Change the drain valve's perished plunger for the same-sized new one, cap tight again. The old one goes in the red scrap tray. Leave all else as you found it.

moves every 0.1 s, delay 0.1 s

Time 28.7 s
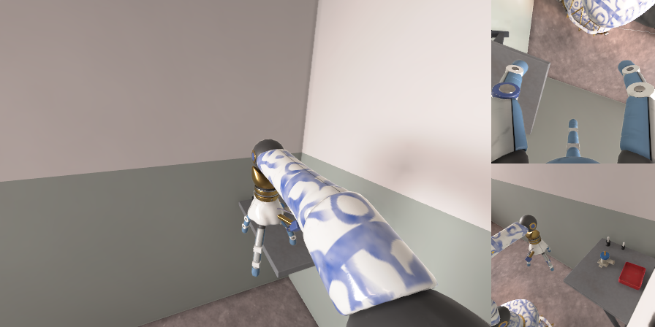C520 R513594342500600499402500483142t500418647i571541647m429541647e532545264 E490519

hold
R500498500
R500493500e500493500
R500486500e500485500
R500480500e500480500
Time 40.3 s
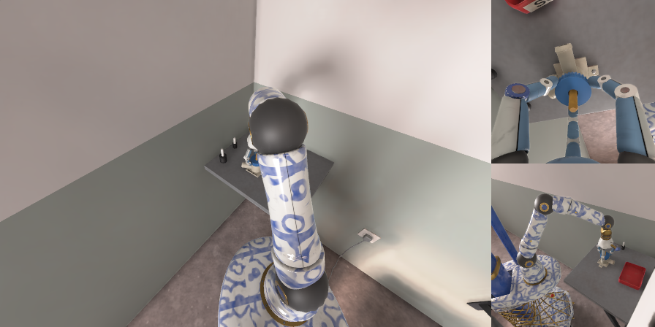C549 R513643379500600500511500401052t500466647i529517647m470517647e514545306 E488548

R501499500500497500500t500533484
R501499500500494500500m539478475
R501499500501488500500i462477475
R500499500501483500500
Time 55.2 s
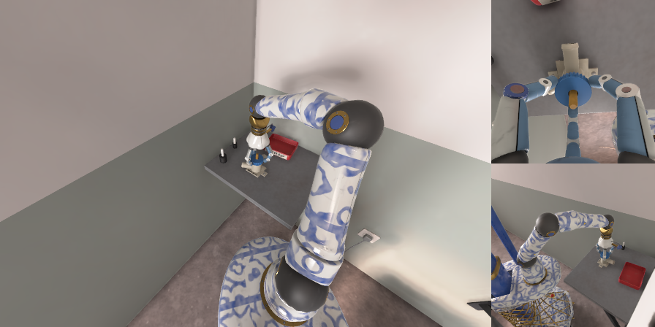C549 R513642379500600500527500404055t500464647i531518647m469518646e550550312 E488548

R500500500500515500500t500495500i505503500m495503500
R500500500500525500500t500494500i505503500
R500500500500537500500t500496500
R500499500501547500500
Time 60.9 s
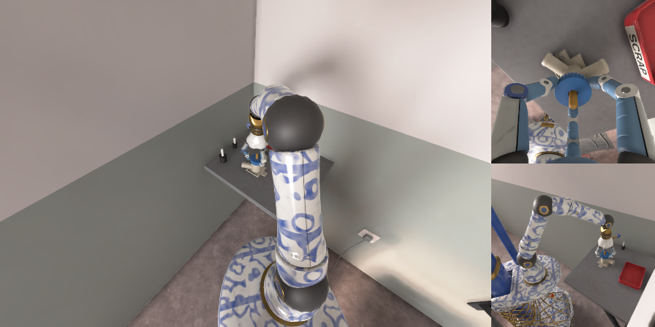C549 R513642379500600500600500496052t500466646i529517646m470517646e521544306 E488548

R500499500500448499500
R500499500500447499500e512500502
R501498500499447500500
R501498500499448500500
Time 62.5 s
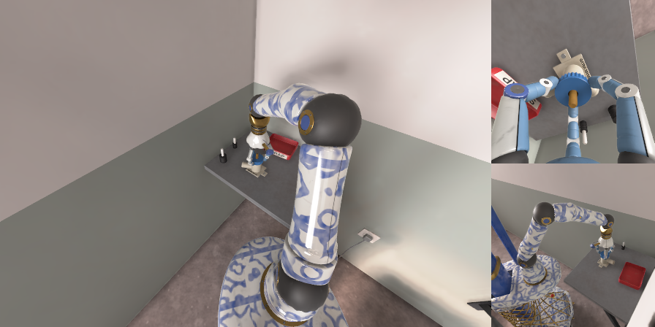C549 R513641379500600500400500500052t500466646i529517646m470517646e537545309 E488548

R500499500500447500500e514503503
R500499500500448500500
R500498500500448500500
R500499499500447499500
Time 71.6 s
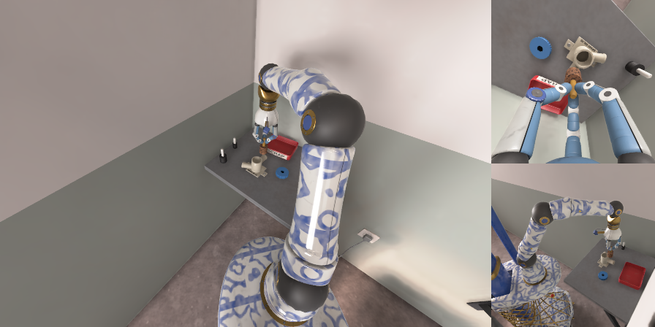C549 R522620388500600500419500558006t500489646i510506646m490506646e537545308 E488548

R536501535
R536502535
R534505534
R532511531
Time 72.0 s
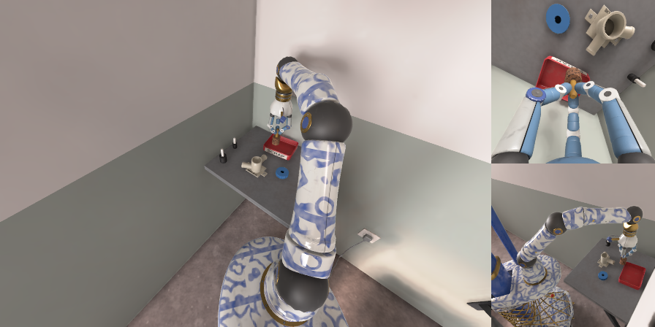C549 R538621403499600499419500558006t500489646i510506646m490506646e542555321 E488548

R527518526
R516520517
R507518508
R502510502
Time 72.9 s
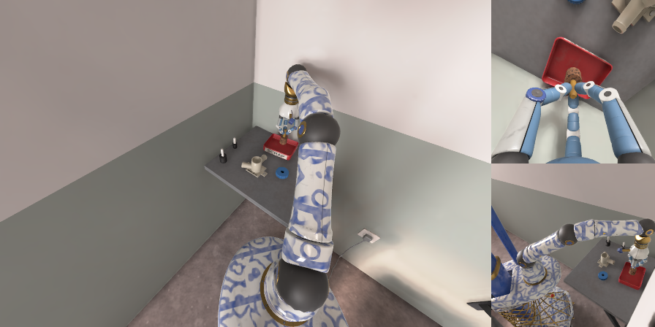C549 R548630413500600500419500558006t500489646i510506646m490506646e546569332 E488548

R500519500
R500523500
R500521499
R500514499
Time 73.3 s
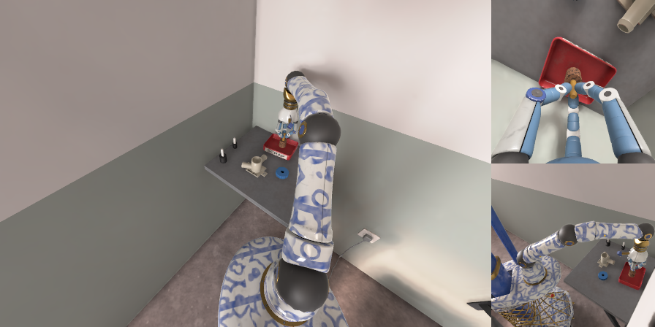C549 R547637413500600500419500558006t500489646i510506646m490506646e546569332 E488548

R500508500
hold
hold
R500500500
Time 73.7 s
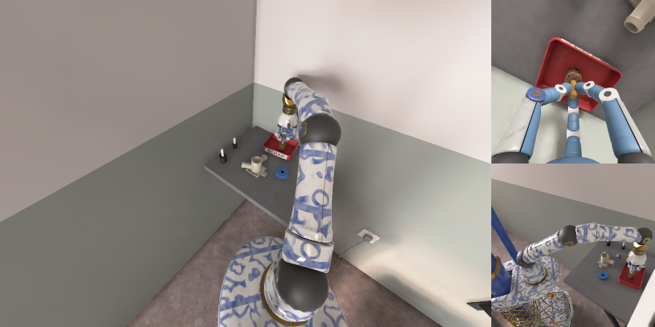C549 R547642413500600500419500558006t500489646i510506646m490506646e547570332 E488548

hold
Rt500509496i489493493m511492493
Rt500503499i496498498m504497498
R500500500500499500500t500499500i501500500m499500500
Ri501501500m499501500
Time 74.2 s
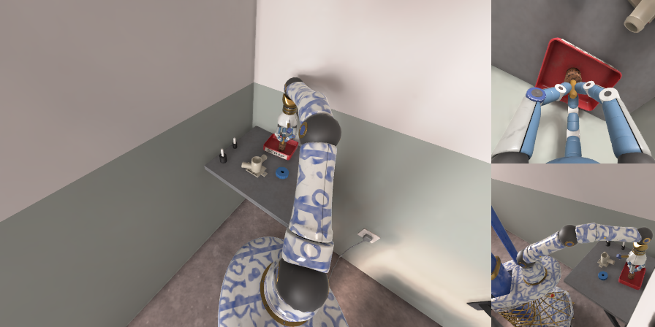C549 R547642413500600500419500558008t500488647i510506646m490506646e547570332 E488548

R500500500500499500500t500498500i501501500m499501500
Rt500498500i502501500m498501500
R500498500t500494500i505503500m495503500
R500491500t500490500i509505500m491505500
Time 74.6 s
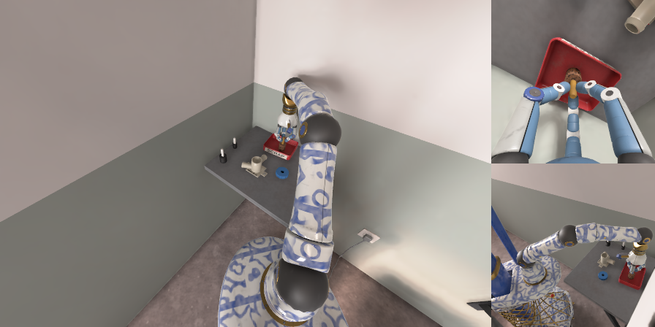C549 R547642413500600500418500557013t500486647i512507646m488507646e547570332 E488548

R499482499500502500500
R490474497
R478471494501501501500
R465480490
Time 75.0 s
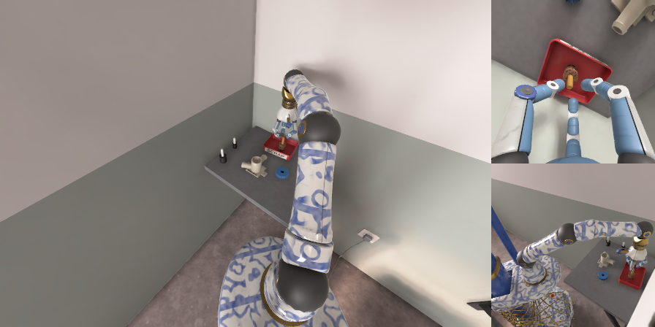C549 R544633412500600500419500559031t500476647i520512646m480512646e545568331 E488548

R455491487
R450497487500500501500
R449499486
R450500486501499501500e485490492
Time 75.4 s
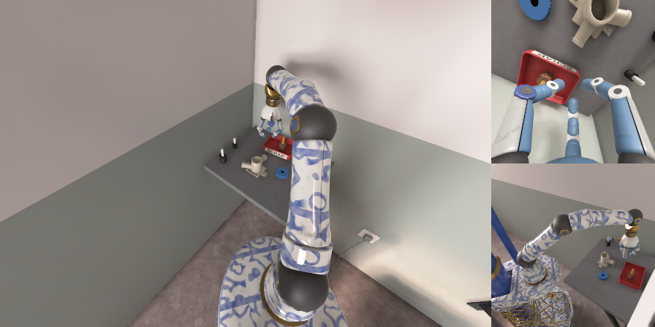C549 R525629407499600501419498559032t500476647i521512646m479512646e539560326 E488548

R449500487e486493493
R449499486500500501500e483495495
R451499487
R450500486501500502500
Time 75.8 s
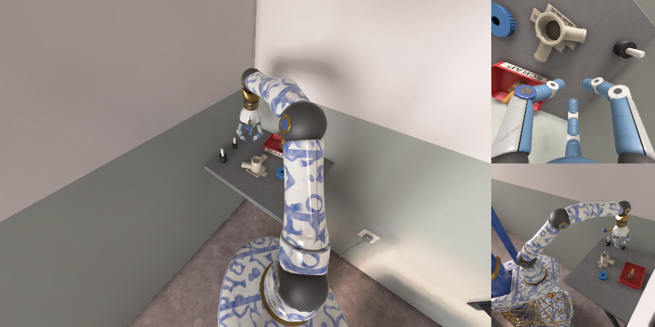C549 R503629401498600502419497559032t500476647i521512646m479512646e531557323 E488548

R451500487
R452501487
R455504488500500501500
R467507491
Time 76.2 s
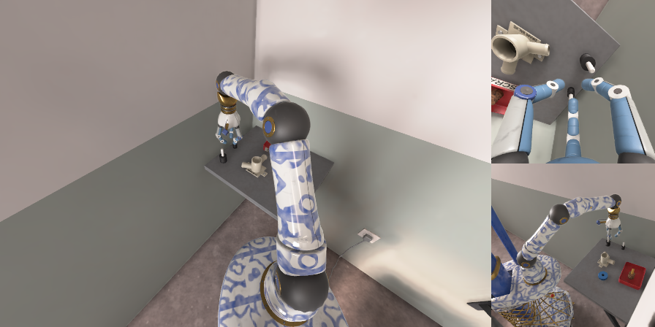C549 R481629395497600503419496559032t500476647i521512646m479512646e522556322 E488548

R480508494
R491506498
hold
hold
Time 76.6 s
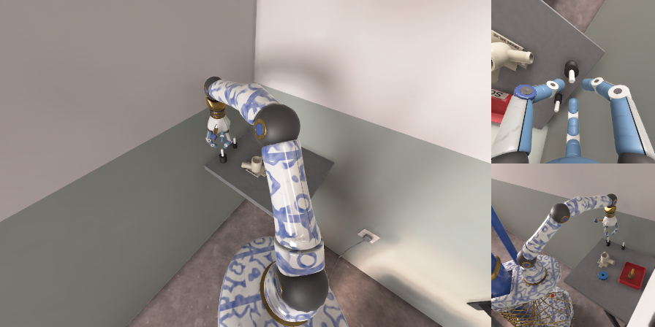C549 R473632393496600503419496559032t500476647i521512646m479512646e518557322 E488548

hold
hold
R501511499
R501521498
R500523499500500499500
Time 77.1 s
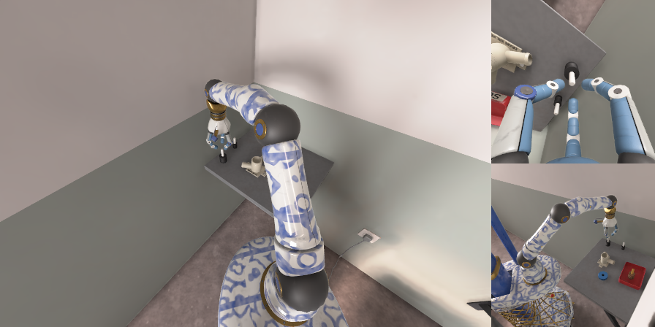C549 R474635393496600503419495559032t500476647i521512646m479512646e518558323 E488548

R500519500
R500511500
hold
hold
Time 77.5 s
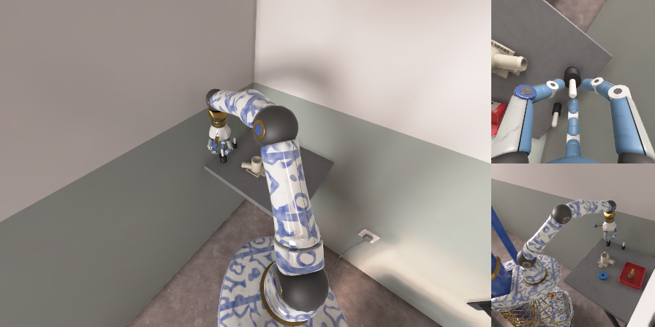C549 R474642392497600503419496559032t500476647i521512646m479512646e517559324 E488548

hold
R500500500t500503500i498499500m502499500
Rt500505500i496498500m504497500
Rt500505500
Rt500505500i496498500m504497500
Rt500505500i496498500m504498500
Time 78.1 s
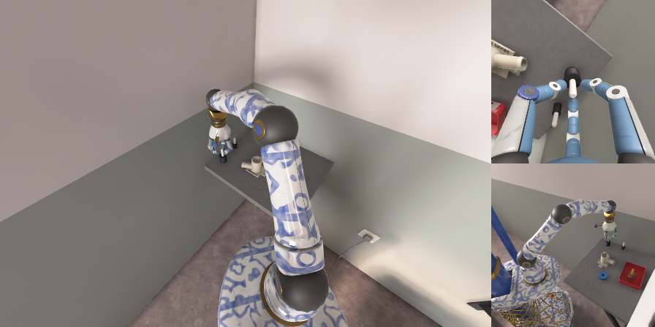C549 R474642393497600503419496559025t500480647i518510646m482510647e517559324 E488548

Rt500505500i496498500m504498500
Rt500505500i496498500m504498500
Rt500505500i496498500m504498500
Rt500505500i496497500m504497500
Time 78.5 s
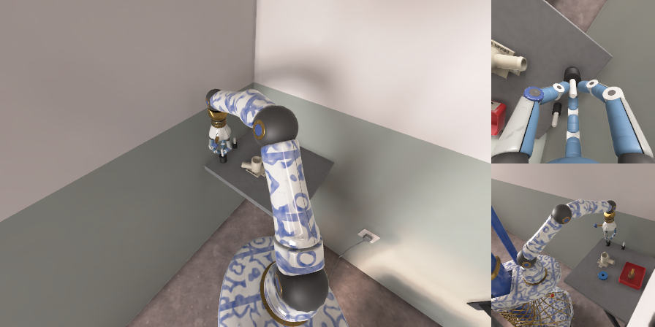C549 R474642393497600503419496559014t500486647i514508646m486508647e517559324 E488548

Rt500505500i496497500m504497500
Rt500502499i497498499m503498499
Rt500507496i491495495m509495495
R500500500499500500500t500511493i486492490m515492490
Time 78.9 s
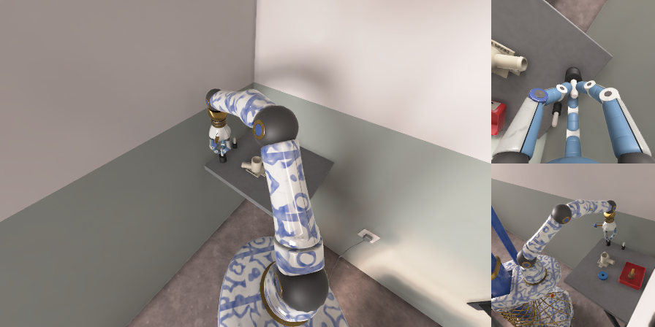C549 R474642393497600503419496559009t500490648i512507647m488507648e517559324 E488548

Rt500513492i484491489m517491489
R500498500t500512493i485491490
R500492500m516492490
R500483499
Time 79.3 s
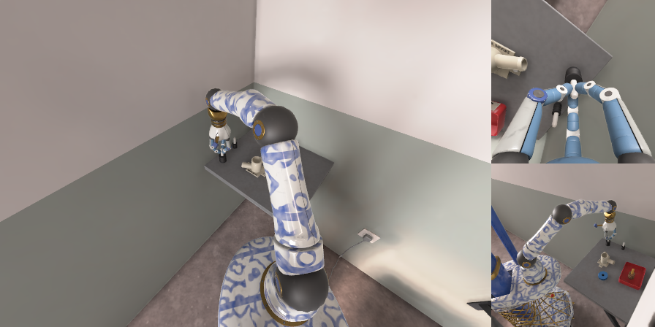C549 R474642393497600502419497559006t500491646i510506646m490506646e517559324 E488548

R502471499
R505461498
R515460494
R527465491
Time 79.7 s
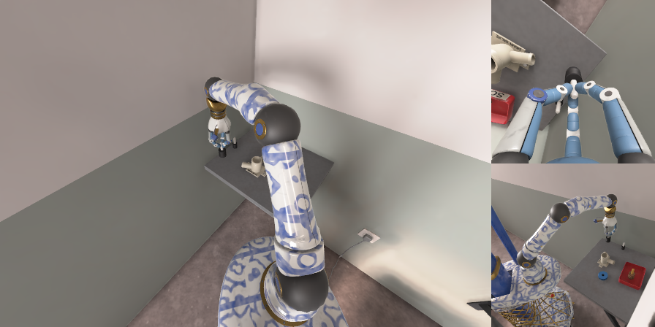C549 R475630392497600502419496559006t500491646i510506646m490506646e518556321 E488548

R537478488
R543490486499500499500
R546497484
R547499484
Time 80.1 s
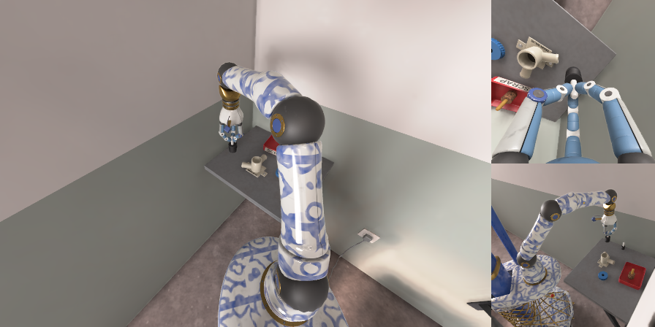C549 R489620387497600502419497558006t500491646i510506646m490506646e526548313 E488548

R545502485
R539505487
R527509491
R517511494
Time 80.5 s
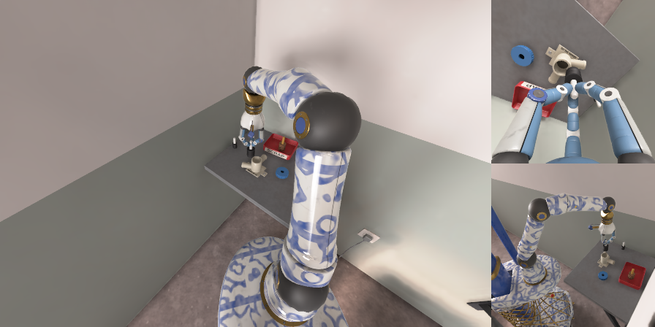C549 R509621381497600502419497559006t500491646i510506646m490506646e533542303 E488548

R508507498
hold
hold
hold
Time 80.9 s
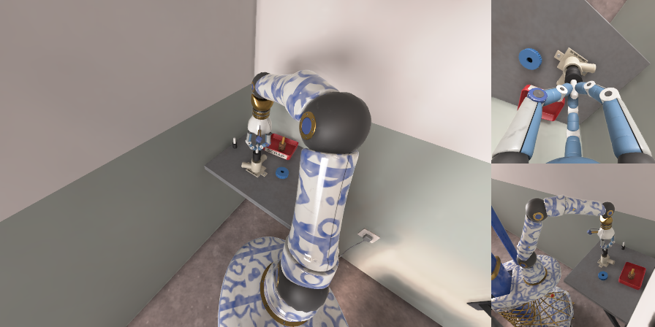C549 R513624379498600502419497559006t500491646i510506646m490506646e534541302 E488548

R501504500
R501508501
R501511501
R501513500
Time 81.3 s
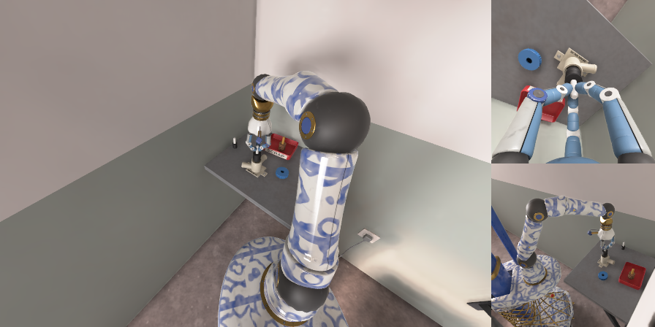C549 R513626379498600501419497559006t500491646i510506646m490506646e534541302 E488548

R500514500
R500515500
R500515500
R500514500
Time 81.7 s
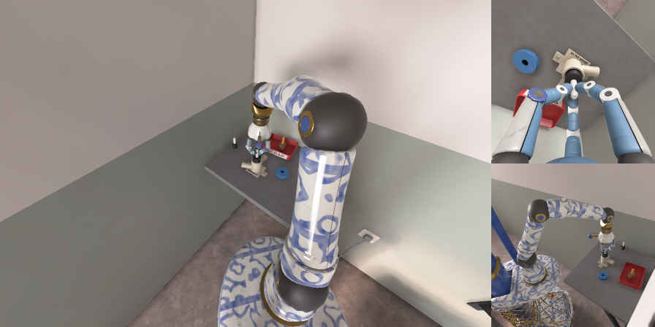C549 R514632380498600501419497559006t500491646i510506646m490506646e535542304 E488548

R499510500
R499507500
R500504499
hold
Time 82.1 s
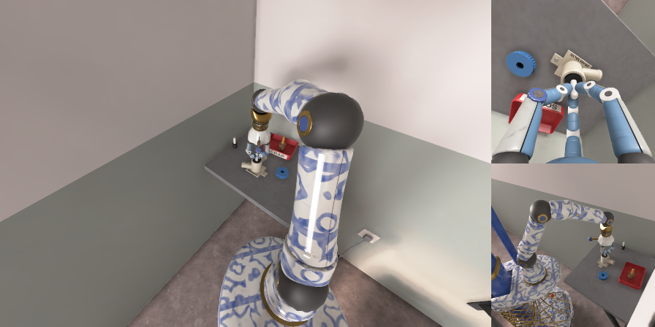C549 R513637380498600501419497559006t500491646i510506646m490506646e535543306 E488548

hold
Rt500508496i488494494m512494493
Rt500503499i496498498m504498498
R500501500500501500500t500499500i501500500m499500500
Rt500499500i501500500m499501500
R500500500500501500500t500498500i501501500m499501500
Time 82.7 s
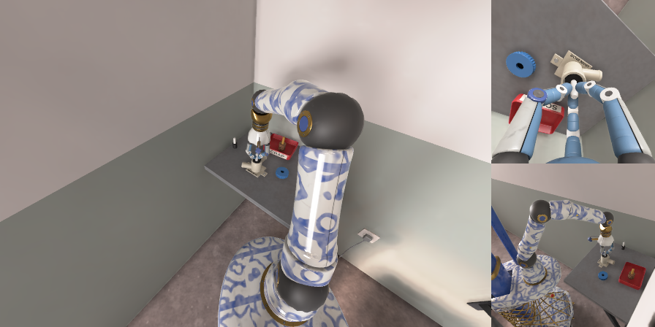C549 R513637379498600502419497559008t500490646i511507646m489506646e535543306 E488548

R500498500t500498500i502501500m498501500
R500492500t500493500i505503500m495503500
R502484500499498499500t500488500i510506500m491506500
R512477497t500484500i514508500m487508500
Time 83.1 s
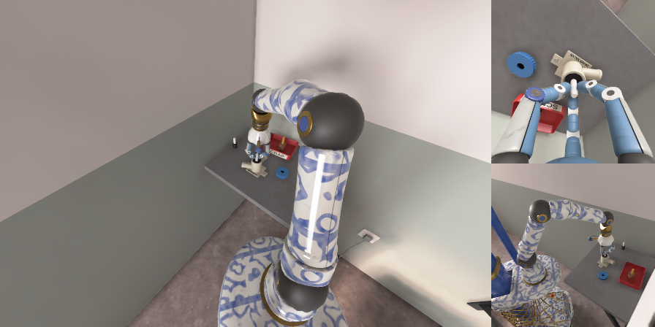C549 R513635379498600502420497560014t500486646i514508646m486508646e535543305 E488548

R523474494t500482500i516509500m485509500
R537483490t500482500i516509500m484509500
R545496489t500484500i514508500m486508500
R547509489499500499500i508505500
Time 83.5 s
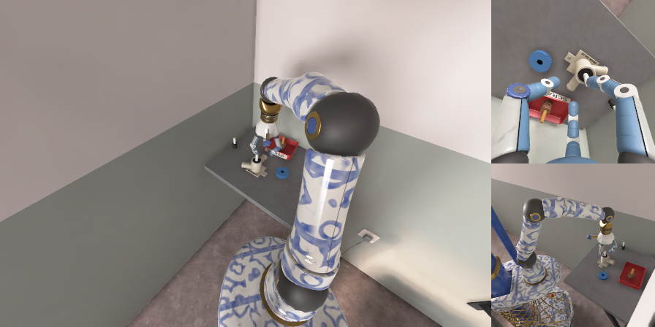C549 R523626377498600501419498558053t500465647i530517646m471517647e537540299 E488548

R542520490
R529532493499500499500
R517538496
R508534498m499500500e509507512
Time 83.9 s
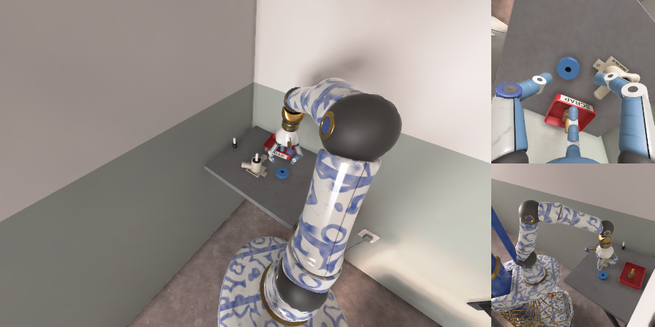C549 R540635373499600500419499558072t500455647i538522646m462522646e541540298 E488548

R503523499500500499500i501500500
R500512500
hold
hold
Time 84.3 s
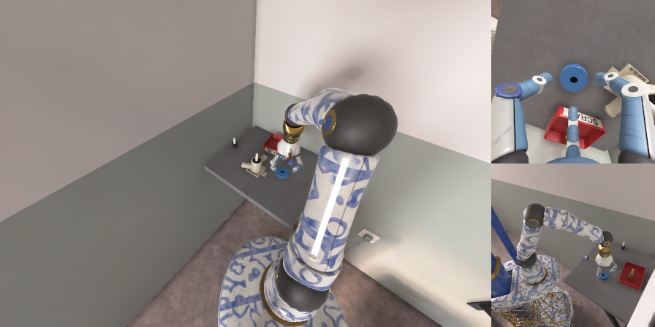C549 R542646372500600500419500558073t500455647i539522646m461522646e544542302 E488548

hold
hold
R500506499
R500512499
R500518500
